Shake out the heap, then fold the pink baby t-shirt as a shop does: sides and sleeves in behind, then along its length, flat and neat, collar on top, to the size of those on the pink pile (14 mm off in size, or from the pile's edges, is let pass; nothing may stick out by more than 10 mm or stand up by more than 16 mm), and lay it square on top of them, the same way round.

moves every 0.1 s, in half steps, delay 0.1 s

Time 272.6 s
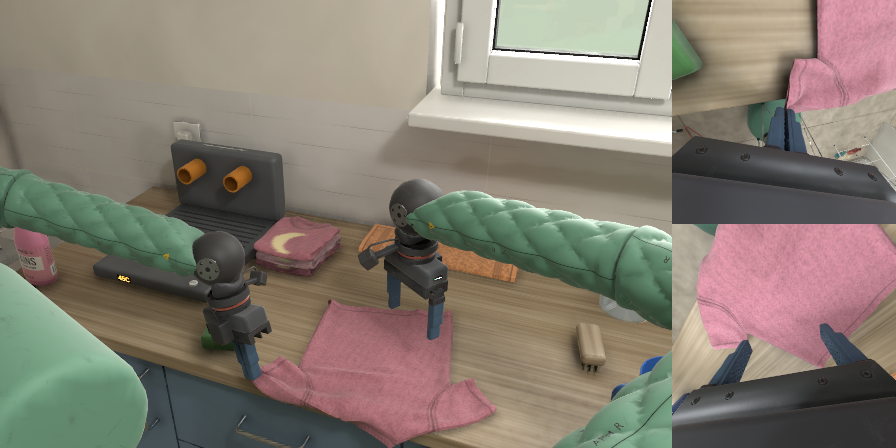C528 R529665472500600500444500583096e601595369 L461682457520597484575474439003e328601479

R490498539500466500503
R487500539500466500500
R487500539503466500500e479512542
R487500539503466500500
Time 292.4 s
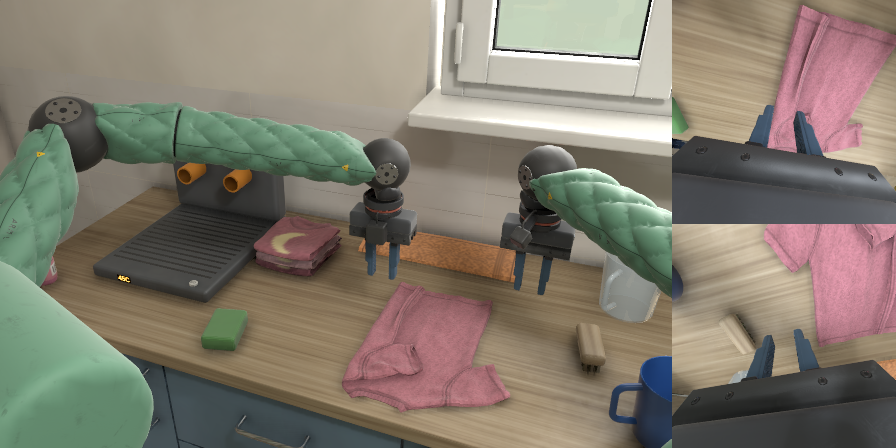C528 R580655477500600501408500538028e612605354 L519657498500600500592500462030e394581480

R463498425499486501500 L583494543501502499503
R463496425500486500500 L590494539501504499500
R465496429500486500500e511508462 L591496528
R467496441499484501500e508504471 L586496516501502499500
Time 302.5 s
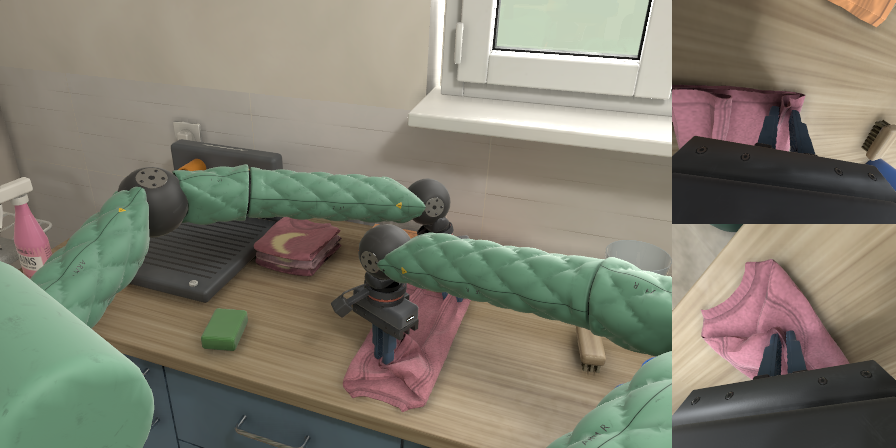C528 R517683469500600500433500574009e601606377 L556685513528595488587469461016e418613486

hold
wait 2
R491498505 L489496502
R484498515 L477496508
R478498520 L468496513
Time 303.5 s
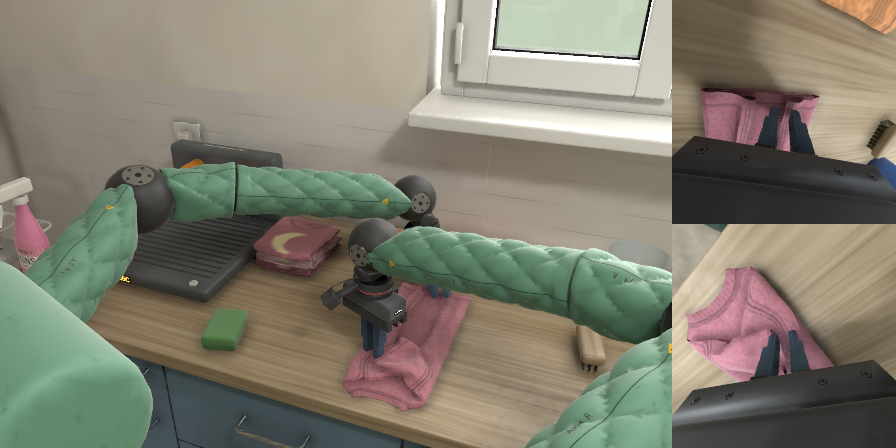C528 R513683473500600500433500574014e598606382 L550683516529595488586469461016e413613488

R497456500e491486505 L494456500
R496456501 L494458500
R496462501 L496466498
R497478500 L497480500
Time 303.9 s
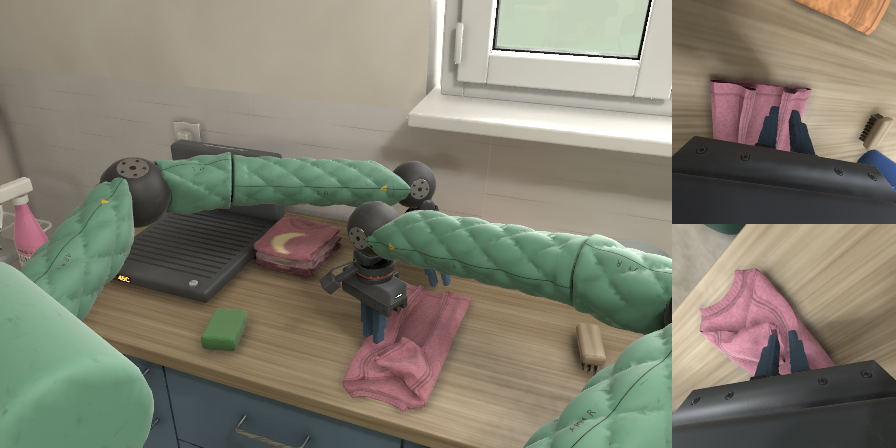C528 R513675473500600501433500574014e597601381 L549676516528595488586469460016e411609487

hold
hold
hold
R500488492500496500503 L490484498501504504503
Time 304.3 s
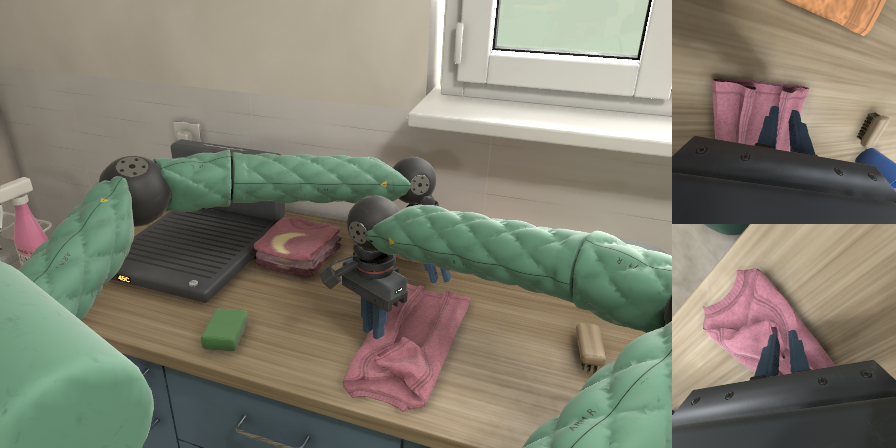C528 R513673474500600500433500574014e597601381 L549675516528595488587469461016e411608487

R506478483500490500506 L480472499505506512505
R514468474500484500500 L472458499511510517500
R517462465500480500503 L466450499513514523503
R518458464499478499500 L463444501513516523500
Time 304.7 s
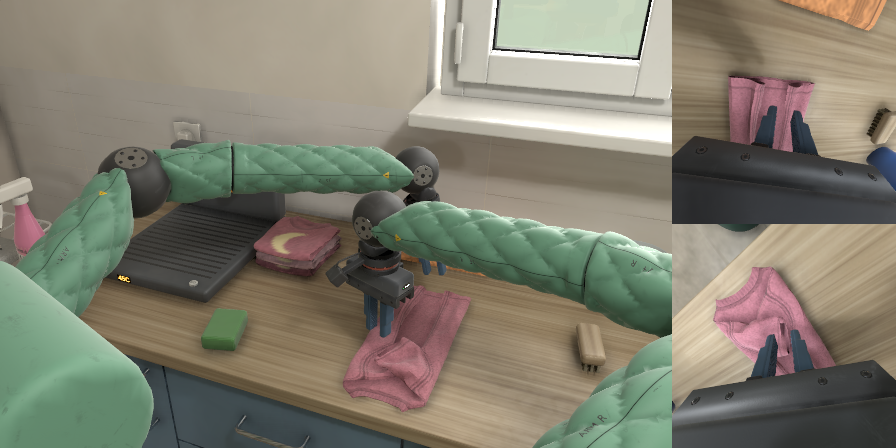C528 R515669470500600500427500568023e599600377 L545669516519598491587479454024e412604486

R518460467499480499500 L463446504513516523500e531464477
R514468474500484500500e511498479 L467454506511512520500
R509476481500488500500 L477466502509508516500
R503484489 L486482502
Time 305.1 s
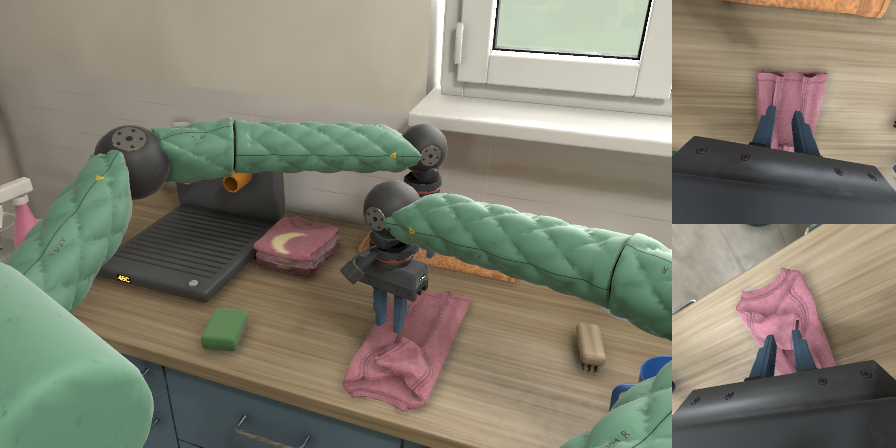C528 R519661463500600501419500558023e602598370 L538659517503600498583497445024e415593481

hold
hold
R497498500500498500500 L497498497
hold
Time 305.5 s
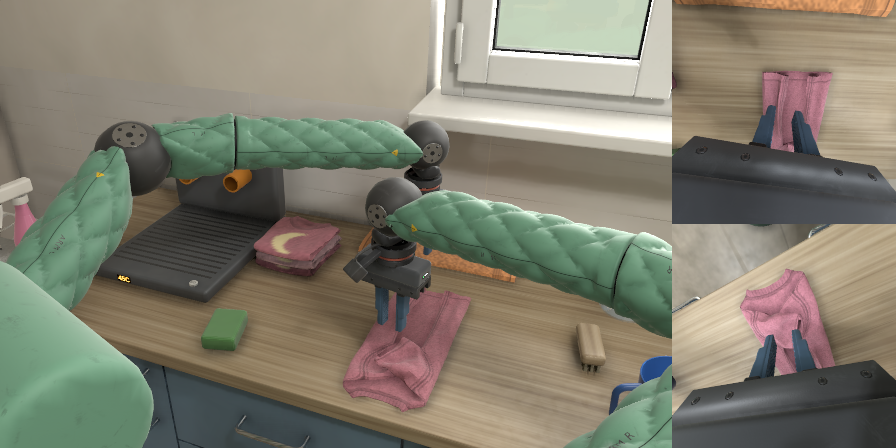C528 R520661463500600500418500557023e603598368 L538658518500600500583500444024e415591480

hold
R504504496500504500500
R510512496500508500500
R517522495500510500500
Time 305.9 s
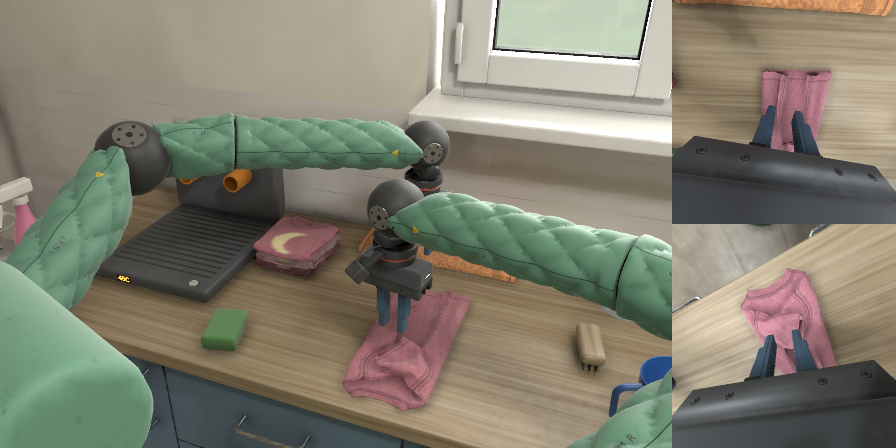C528 R521662462500600500418500557023e603598368 L538658517500600500583500444024e416591480

R521528494500512500500
R520532492500514500500
R517534495500516500500
R513534496499516499500e506520503
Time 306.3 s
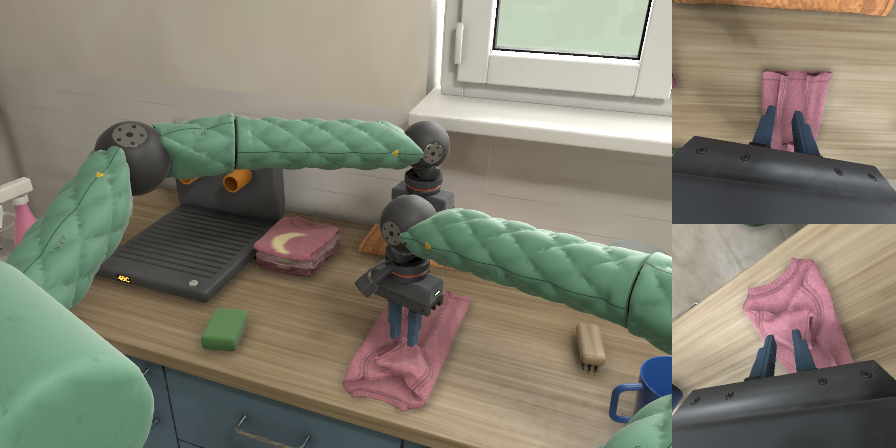C528 R525668461500600500424500565023e606602365 L538658517500600500583500444024e415591480

R510534496500514497500e503516506
R504534499501510499500e501520510
R501536499500506500500e504524510
R500538497500504500500e501524513
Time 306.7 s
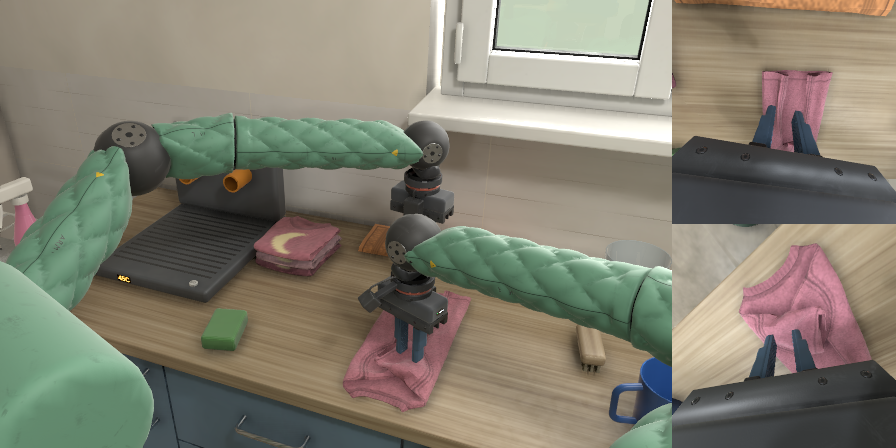C528 R527676461500600500430500571023e607604365 L538658517500600500583500444024e415591480

R499536499
R497532500
R497520500
R497508500
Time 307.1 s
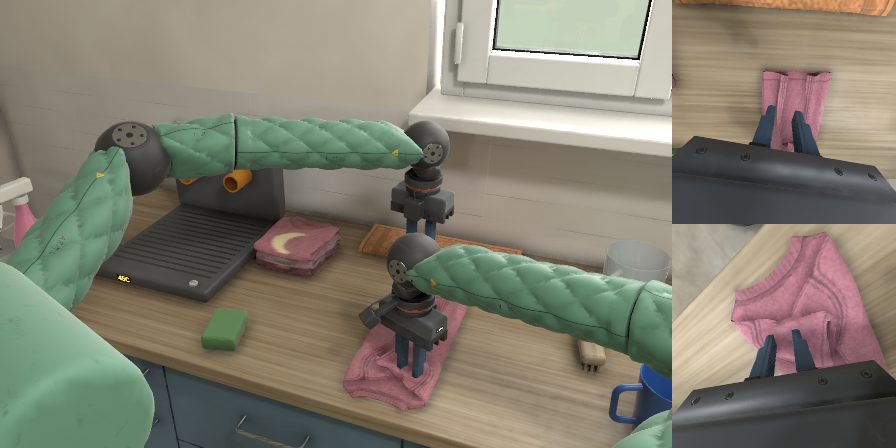C528 R528684461500600500431500572023e608608366 L538658517500600500583500444024e415591480

hold
hold
hold
R497498500500500500504
R497498500500500500508
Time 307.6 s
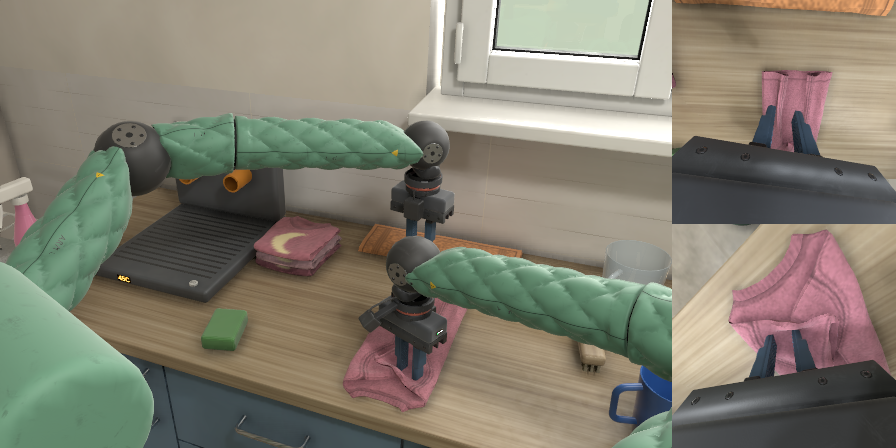C528 R528685461500600500431500572023e608609366 L538658517500600500583500444024e415591480

R496498501
R494498503500500500504
R493498501
R493498501
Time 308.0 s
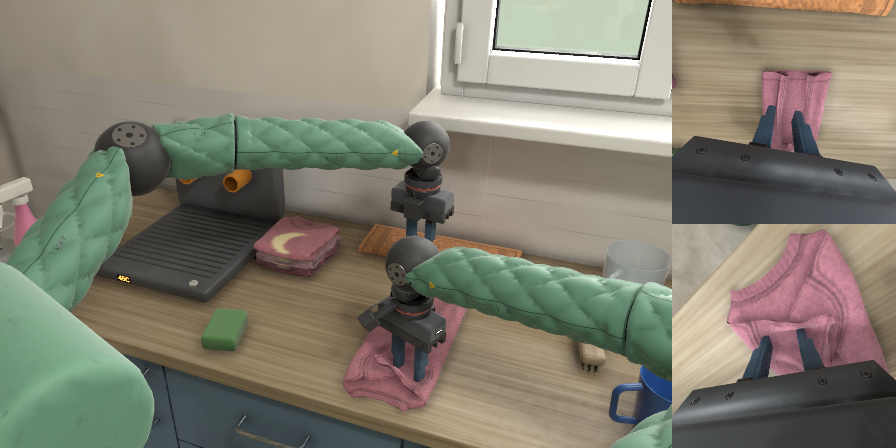C528 R527685462500600500431500572035e607609366 L538658517500600500583500444024e415591480

R494498503
hold
hold
R496496498500500500503
R496496498500500500503
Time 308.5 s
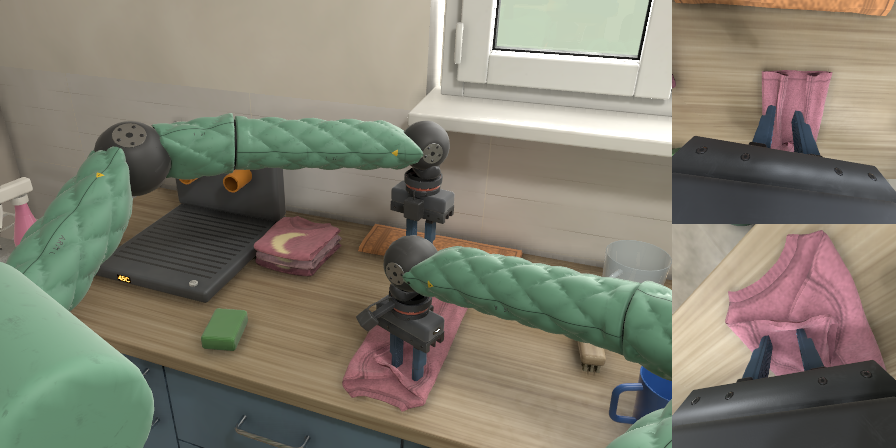C528 R527685462500600500431500572035e607609367 L538658517500600500583500444024e415591480

R497496500500500500503
R499498499500500500497
hold
hold
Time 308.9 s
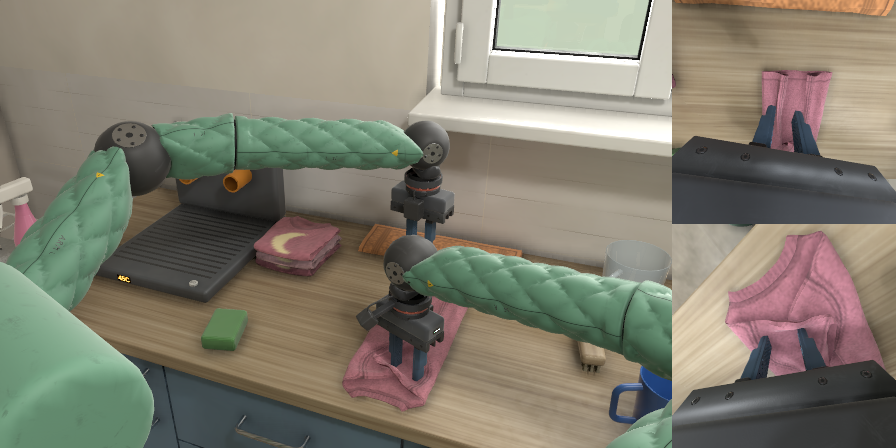C528 R527685462500600500431500572038e607609367 L538658517500600500583500444024e415591480

hold
hold
R497486500
R497474500
R497462500501500499503
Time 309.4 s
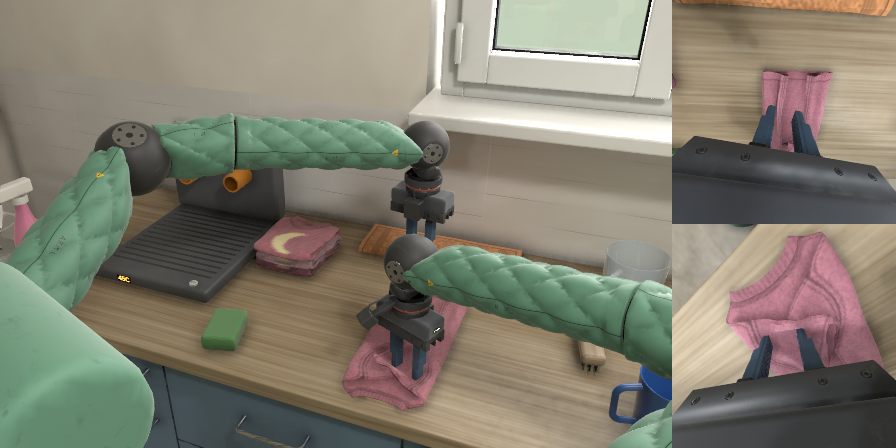C528 R527684462500600500431500572035e607609367 L538658517500600500583500444024e415591480

R497454497501504499500e494486503
R500452497500514500500e494480500
R506452497500524500497
R514456495500528500500
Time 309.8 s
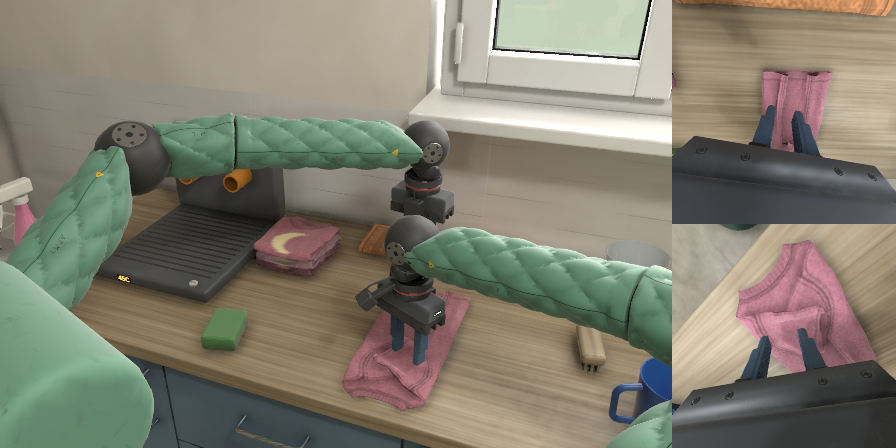C528 R527675462500600500436500577038e607604365 L538658517500600500583500444024e415591480

R520456492500530500500
R526460490500530500500
R527460488500530500500
R526468490500524500500
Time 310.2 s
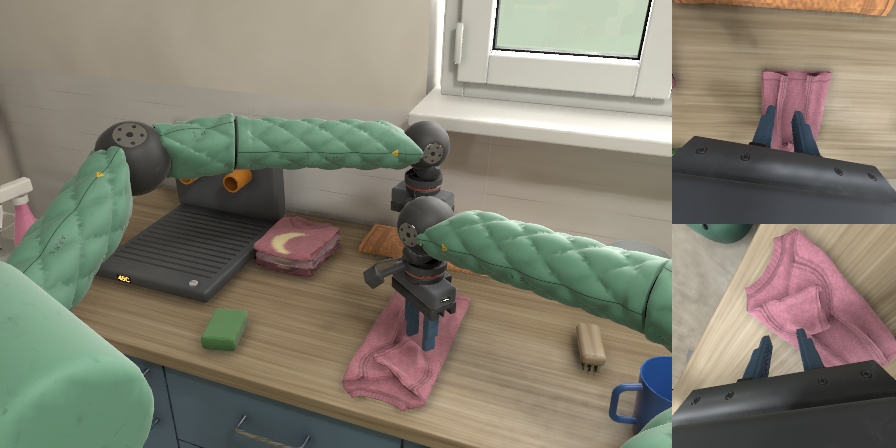C528 R532667460500600501454499589035e608601360 L538658517500600500583500444024e415591480

R519478494499518499500
R507488496
R501492499
R499496499500500500500e497500506
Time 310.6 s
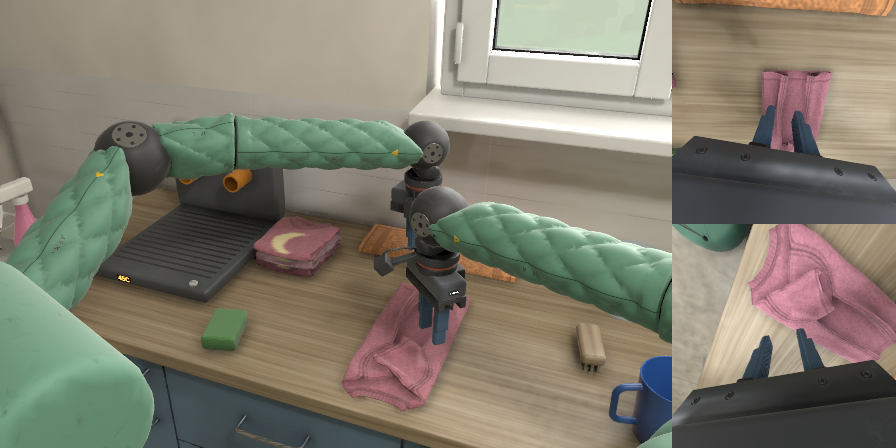C528 R536663459500600500464500593035e609599357 L538658517500600500583500444024e415591480

hold
hold
R500496500500508500500 L494496500500498500500
R504496502500518500500 L491498502500494500500
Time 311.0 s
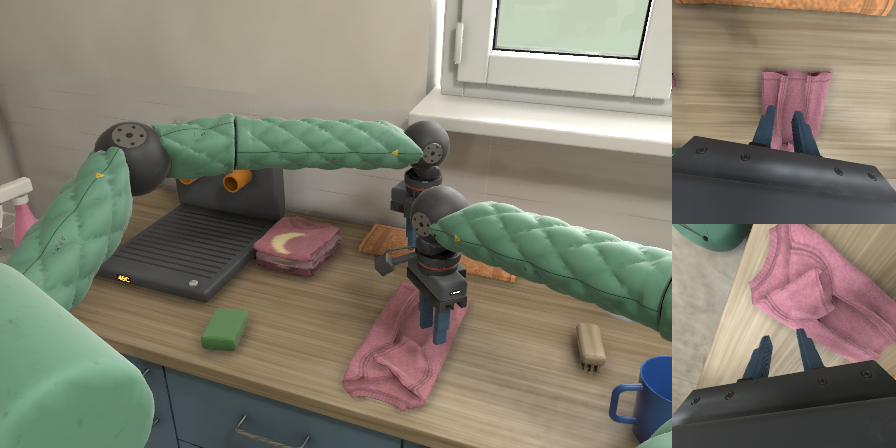C528 R536663459500600500465500594035e608598356 L538658517500600500583500444024e415591480

R508494503500526500500 L488498505500488500500
R513492505500534500500 L487498504500484500500
R515492505500538500500 L487498504500484500500
R517492506501540499497 L486498505500484500500
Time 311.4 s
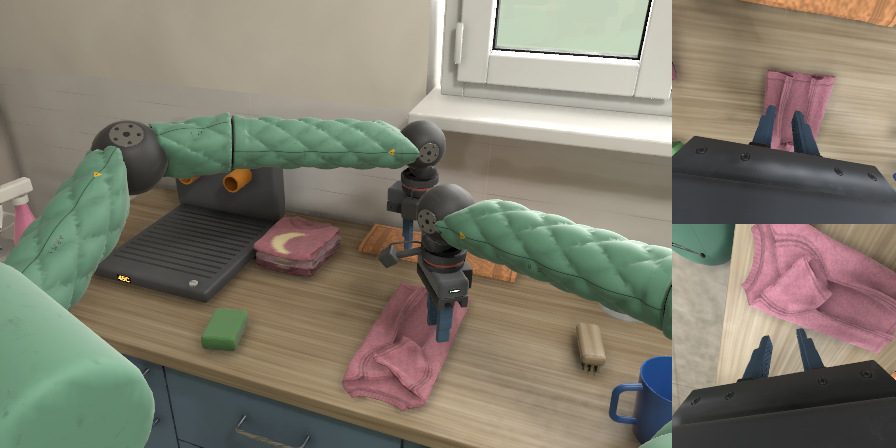C528 R539662460500600500486500599035e608598355 L536658518500600500588500452024e414591480

R515492508501538499497e497494506 L486498505500484500500
R515492508500538500500e495494507 L486498505500484500500
R515494508500538500500e495498510 L487496504500484500500
R515496508500538500500e497502511 L487498504500484500503
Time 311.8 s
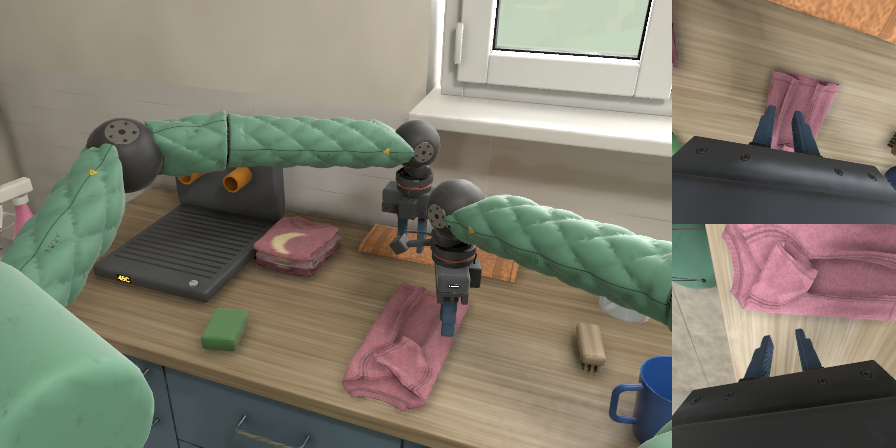C528 R543661462500600500514500599032e608596354 L533658520500600500593500462024e412590481

R515494511500540500500 L487496504501482499500
R515494511501540499500 L487498504501482499500
R512494510501538499500 L488498505500484500500
R514492512500538500500 L488498505500484500500
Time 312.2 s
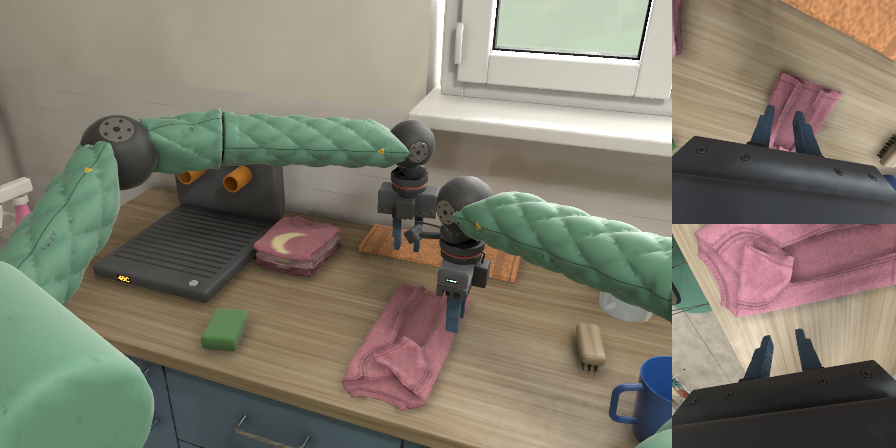C528 R547661464500600500542500591032e608595354 L531658521500600500597500475027e410589481

R514494512500538500500 L488498505500484500500
R512496513500540500500e491494517 L488498505500484500500
R511496512500538500500 L490498504500484500500
R511494515500538500500 L491498502500482500500
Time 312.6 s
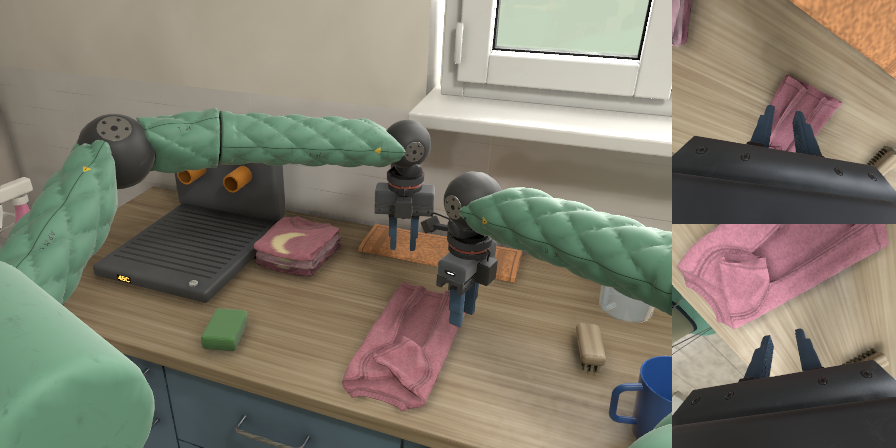C528 R550661467500600500566500575032e607594355 L530659522500600500599500486027e409588481

R511496515501540499500 L491500502500482500500
R512498516500538497500 L490500504500482500500
R513498518500538500500 L488498505500482500500
R512498519500538500500e489498524 L490498504500482500500
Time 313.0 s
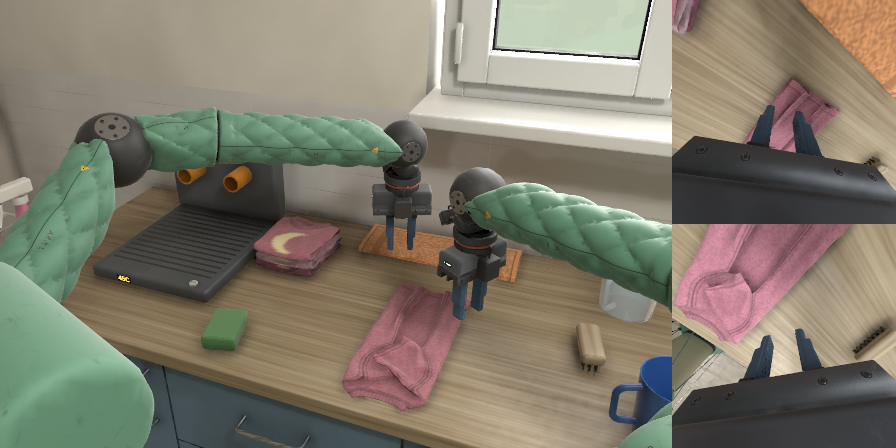C528 R553661471500600500584500554032e606592356 L528659523500600500600500499027e408588481

R512498519500540500500e488496525 L490500504500482500500
R512496519501538499500 L490498504500482500500
R512496519501538499500 L490498507500482500500
R513496520500538500500 L491498505501482499500
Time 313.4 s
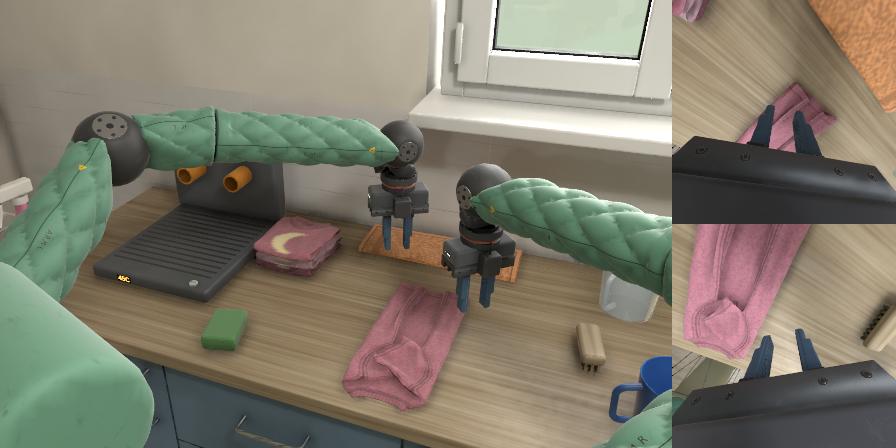C528 R556661475500600500596500528032e604591358 L527660524500600500599500513027e408587481

R513498523500538500500 L491500505501482499500
R513498523500538500500 L490498504500482500503
R512498522500540500500e485496531 L490500504500482500500
R512498522501538499500 L493498504500482500500
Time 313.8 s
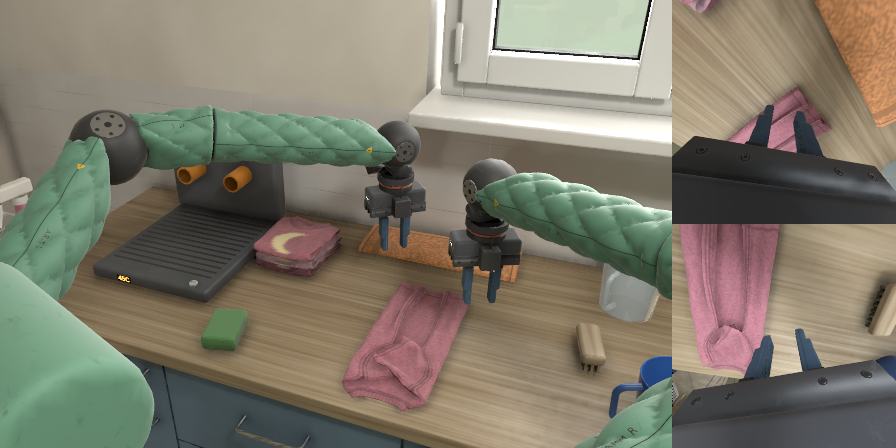C528 R559661480500600500600500499032e603590361 L525660526500600500597500526030e407587480

R510496523501538499500 L493500504499482499500
R512498522500538500500 L494500503499482499500
R512500522500540500500 L494500503500482500500
R509500522500538500497 L496498501500482500500
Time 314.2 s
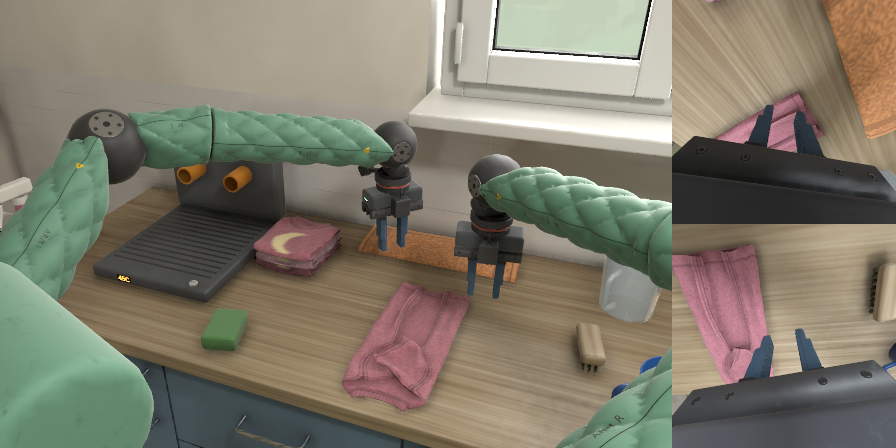C528 R562661485500600500596500471032e600588364 L525661527500600500592500539030e406586480

R508498520501538499500 L496498501500482500500
R508498520501540499500 L494500503500482500500
R508498520500538500500e482500536 L497500503500484500500
R506500521500538500500 L499502501500484500500
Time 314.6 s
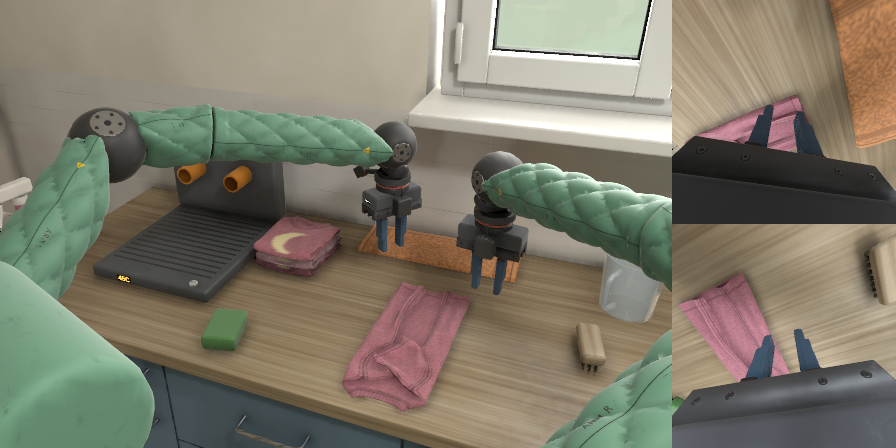C528 R565662490500600500583500445029e598587367 L524661527500600500586500550030e407586480

R506498521500538500500 L500502500500484500500
R505498520500538500500 L499500499501484499500
R503498521500538497500 L499498499501484499500e524510500
R501500521500538497500 L499498499500484500500
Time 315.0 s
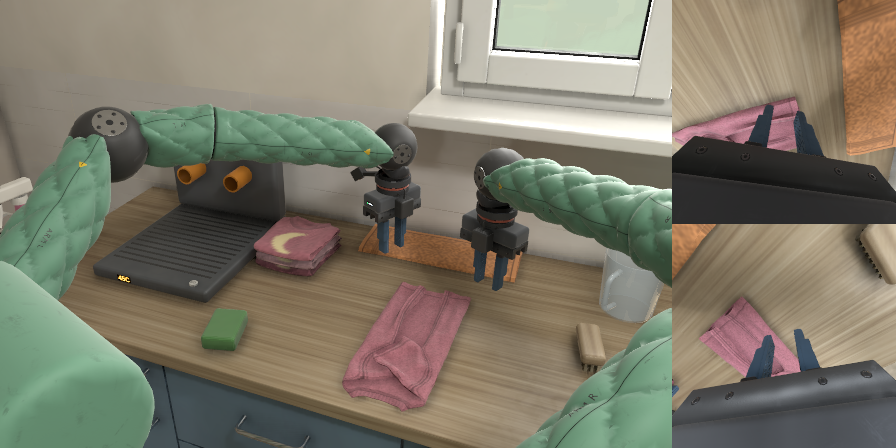C528 R567662495500600500565500424029e596585371 L525662528501600500580499560030e407585480

R501498521500540500500 L500500500500484500500
R501500521500540500500 L500500500500484500500
R499500523500538500500 L500500500500484500500
R499502523501538499500 L499500499500484500500
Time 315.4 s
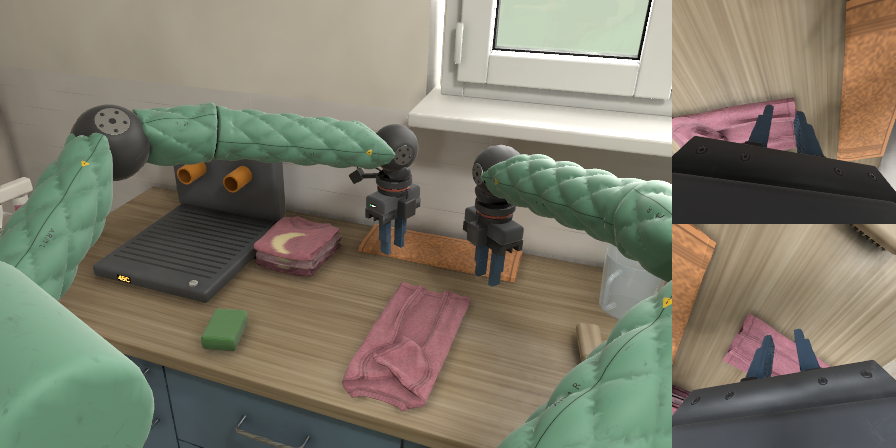C528 R567663500500600500540500408029e592584376 L525663528500600500572500569030e409584479

R496502522501538499500e476506539 L499502499500484500500
R495500521500538500500e484520539 L500502500500484500500
R495500521500540500500e493536539 L501502499500484500500
R495506521500538500500e491534538 L501504499500484500500
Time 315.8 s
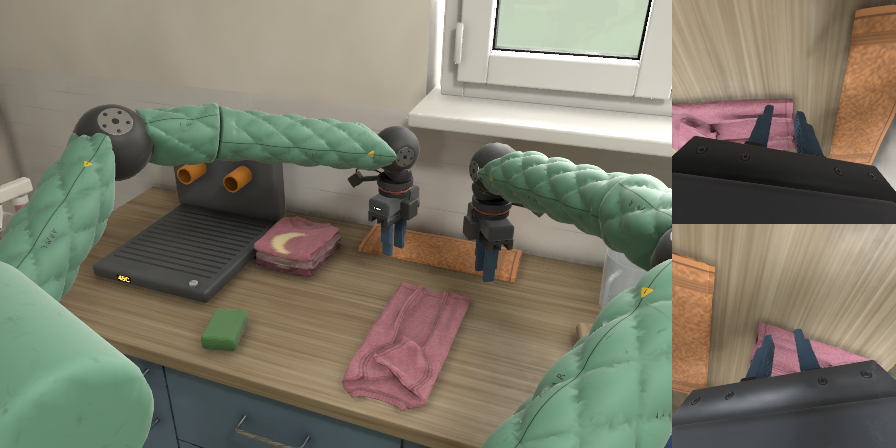C528 R567664504500600500513500401029e589584380 L526664528500600500563500577030e410584478

R491506519500538500500 L503506500500484500500
R488504519501538499500 L503504500501484499500
R487504518500538500500 L503504497499484499500
R484508518497536503500 L506508495496484498500
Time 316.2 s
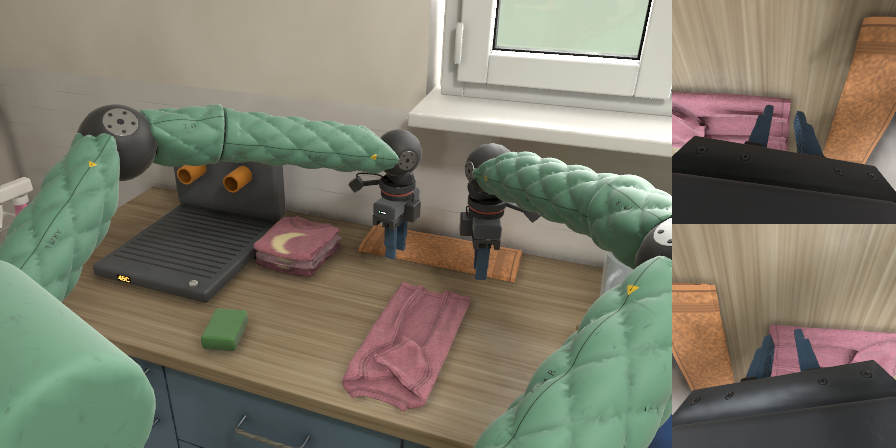C528 R566666509500600500484500401029e587586384 L527666528500600500554500584030e411584478

R472520520493532510500 L516522491487484498500
R461532522488528519500 L527534486478484496500
R461536520488520519500 L527536486478488496500
R470528514491514514500 L522526488483492496500
